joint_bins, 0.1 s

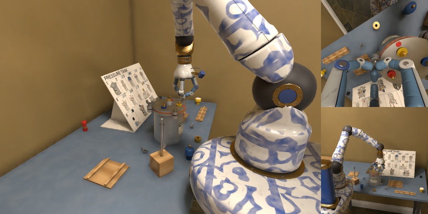R joints 3 39 -61 110 39 54 -112, 332 -329 184, -3 -3 -100, 86 51 -4, 11, tips 0 -13 131, 12 5 130, -13 7 132. Torso joints 582. Base. Camera 180 435 453, 30 -87 -38, -95 -33 0

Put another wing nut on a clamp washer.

127 128 128 128 128 128 129 0 128 128 128 128 128 128 128 128 128 128 128 128 128
